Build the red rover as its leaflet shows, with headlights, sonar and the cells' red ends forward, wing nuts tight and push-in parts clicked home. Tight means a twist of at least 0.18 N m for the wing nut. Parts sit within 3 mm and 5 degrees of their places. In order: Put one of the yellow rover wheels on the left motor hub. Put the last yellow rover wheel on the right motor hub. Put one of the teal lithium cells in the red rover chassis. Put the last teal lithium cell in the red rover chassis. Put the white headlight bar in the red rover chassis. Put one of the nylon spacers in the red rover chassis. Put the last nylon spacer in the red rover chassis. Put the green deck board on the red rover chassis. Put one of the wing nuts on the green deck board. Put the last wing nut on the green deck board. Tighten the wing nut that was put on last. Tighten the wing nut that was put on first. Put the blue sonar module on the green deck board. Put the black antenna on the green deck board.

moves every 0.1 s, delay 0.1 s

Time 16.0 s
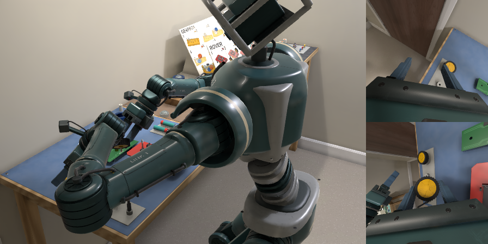C527 R451651503446572457532566568057e523636583 L417649464431572507512501599076e455608385

R536506541473527476500 L508527555500481505500e469518591
R537510541473527475500 L511529549500482506500e481509586
R536513541474527475500 L511528533500485505500e491503565
R536517540475527474500 L512527516501490504500e498503540
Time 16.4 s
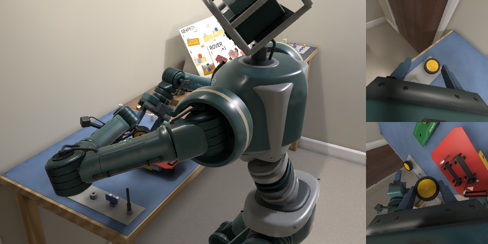C527 R465652520452572450573564523057e543642593 L420660487427567487484501599076e439617422

R534522538475527473500 L508519504501495502500e500502517
R533526535477527472500
R529532531479525473500
R523537524482523476500
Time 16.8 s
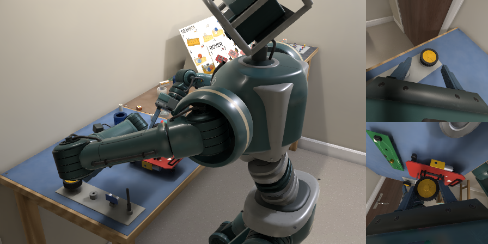C527 R479660536460571443591530473057e566642599 L423668491426564480474500597076e438618432

R514536514487516483500
R506532505
R502521500499501498500
R500509499
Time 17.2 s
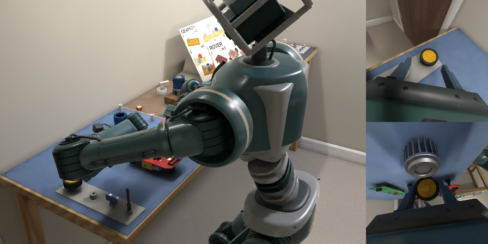C527 R486675543464570439586500449057e577643598 L423668491426564480475500597076e438618432

hold
hold
hold
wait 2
L491505501e499495501
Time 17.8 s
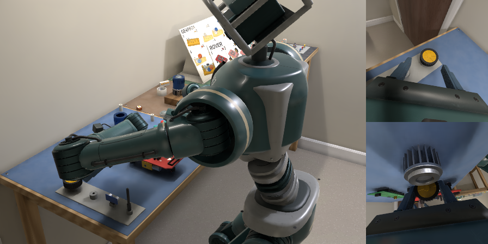C527 R486677543464571439586500449057e577644597 L423668491426564481475500597076e438618432

L482511501e498490501
L478515499e498489501
L480515497e498489501
L482514496e498489501
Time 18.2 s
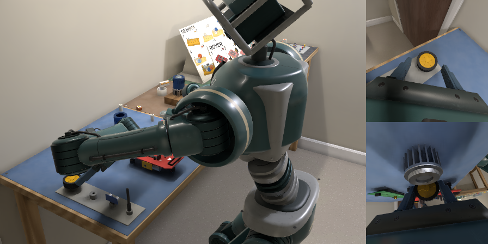C527 R486677543464571439586500449057e577644597 L416672491426564480474500597076e437615432

L485512497e498489501
L491507498e499493501
hold
L500500500
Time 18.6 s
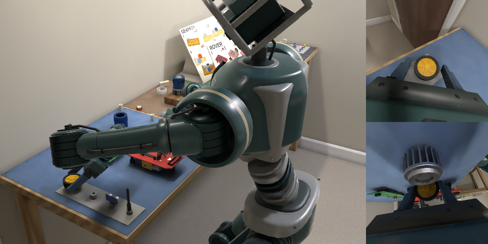C527 R486677543464571439586500450057e577644597 L411676490426564480475500597076e437611433

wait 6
L500500500500499500471
hold
L500500500500500500500
hold
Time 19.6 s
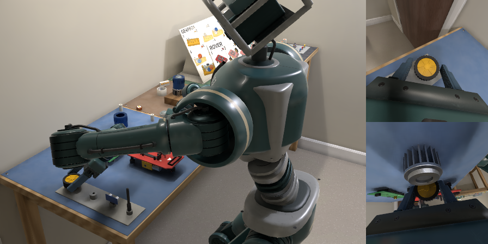C527 R486677543464571439586500449057e577644597 L411676490426564480474500597066e437611433

hold
hold
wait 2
L501486500501500499500
L504474501505499497500
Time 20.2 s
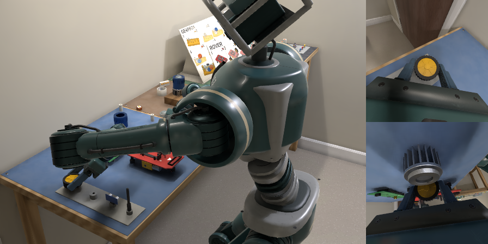C527 R486677543464571439586500450057e577644597 L411676490426564480474500597056e437611433

L515474503517497488500
L528485505529494478500
L538495506534491472500e507501453
L544501507533489468500e510505455
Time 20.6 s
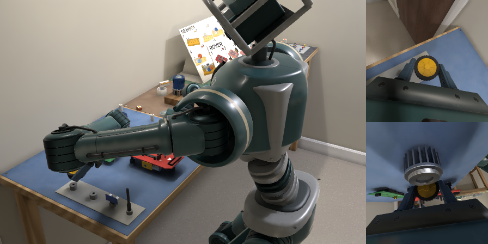C527 R486677543464570439586500450057e577644597 L417668491438578493469483594056e437607422

L547506509530488466500e511506459
L550509509529487463500
L551511509525487461500
L551512510522487460500
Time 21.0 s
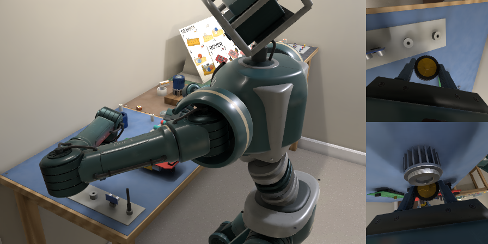C527 R486677543464571439586500450057e577644597 L436669495477594526442465573056e442610405

L549513512517488460500
L546513513514490462500
L536513514509493471500
L527512513505495481500
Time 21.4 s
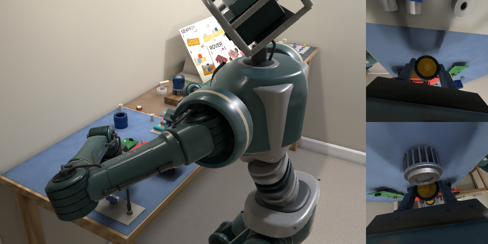C527 R486677543464571439586500450057e577644597 L456674500520584550417487555056e447616397

L515508509502498491500
hold
hold
hold
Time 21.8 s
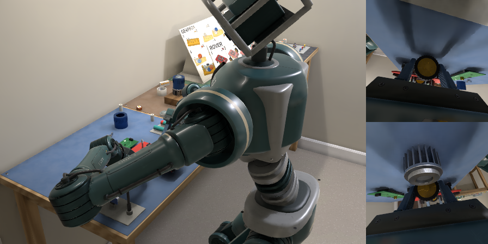C527 R486677543464571439586500450057e577644597 L463677504532577556414499551056e448620399

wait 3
R500501499 L501500501
R498501498 L502501503
R497502496 L502502505501500500500
R497502496 L502502505
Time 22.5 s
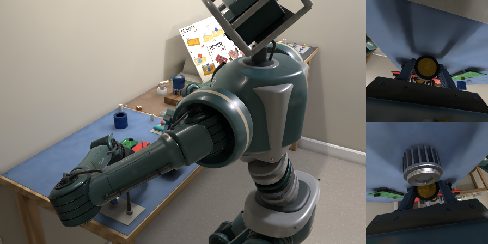C527 R485677542464571439586500449057e577645597 L463678504532577556414499551056e447620399

R497503496 L502502504
R497503497 L503502504
R497502497 L503502505e498500506
R497501496 L503502505e498500506
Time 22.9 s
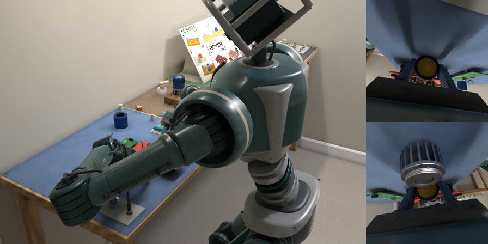C527 R484678541464571439586500450057e575646596 L464679506532576556414499551056e447621401

R497501495 L502501505e498500505
R497501495 L503501505500500499500e498501505
R497500496 L503501506
R497500496 L504501505
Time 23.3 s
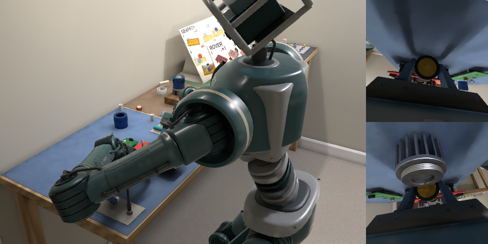C527 R483679539464571439586500450057e573647596 L465679508532576556414499551056e446621403

R497500496 L504501505
R497500496 L504501505
R497500495 L504501505
R497500495 L504501505
